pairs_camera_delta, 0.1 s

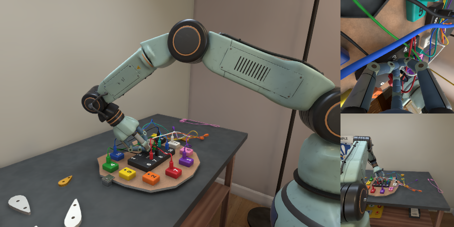R -90 132 738, 60 71 37, 79 -61 -10, 1, tips 0 -3 142, 10 3 145, -11 4 145. Base. Camera 1143, 3 -96 -27

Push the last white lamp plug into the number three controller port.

position x=+1 y=+9 z=+2 rotation rx=-0.1 ry=-0.1 rz=+0.2 grip=+16 thumb thumb_x=+0 thumb_y=+13 thumb_z=-9 index index_x=-27 index_y=-14 index_z=-20 middle middle_x=+28 middle_y=-14 middle_z=-21 | base forward=+0 left=+0 turn_left=+0.0
